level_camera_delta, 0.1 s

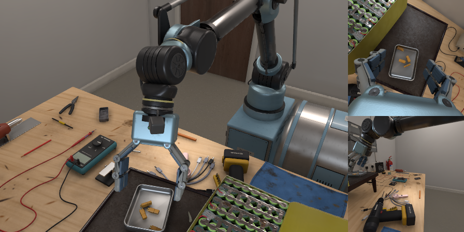R -49 463 389, -10 85 -52, -98 0 19, 108. Camera 694, 0 58 81, 100 0 0

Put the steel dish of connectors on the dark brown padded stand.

R506468532
